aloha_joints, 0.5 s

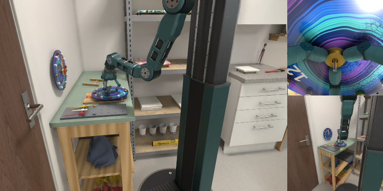R joints 63 18 88 -9 -66 -166, 277 -426 896, 0 -1 -100, -24 97 -1, 25, tips 0 -21 136, 19 11 136, -17 10 136. Torso joints 772. Base. Camera 582 684 1330, -41 -83 -38, -89 45 0
[1.102, 0.307, 1.528, -0.161, -1.147, -2.904, 0.17, 0.000, -0.021, 0.136, 0.019, 0.011, 0.136, -0.017, 0.010, 0.136, 0.772, 0.000, 0.000, 0.000]

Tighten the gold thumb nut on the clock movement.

[1.002, 0.415, 1.354, -0.622, -1.455, -2.036, 0.05, 0.000, -0.017, 0.135, 0.015, 0.008, 0.134, -0.012, 0.008, 0.135, 0.772, 0.000, 0.000, 0.000]
